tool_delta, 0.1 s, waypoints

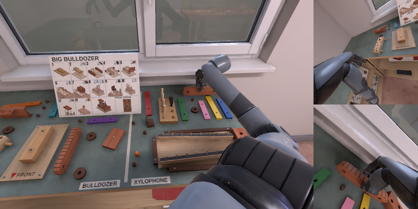R 248 485 683, 1 100 1, -7 -1 100, 13, tips 17 32 123, 25 62 125, 6 62 124, -14 61 121. L -557 314 -73, 0 100 0, 70 0 -72, 96, tips 17 13 122, 29 -106 123, 6 -107 125, -18 -107 121. Base. Head -44 42. Camera 555, 0 67 74, 100 0 0

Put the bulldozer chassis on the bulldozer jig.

R508473467500501500487t504529487i499483494m500491496r500495498 L500500500 B500500500 E503500
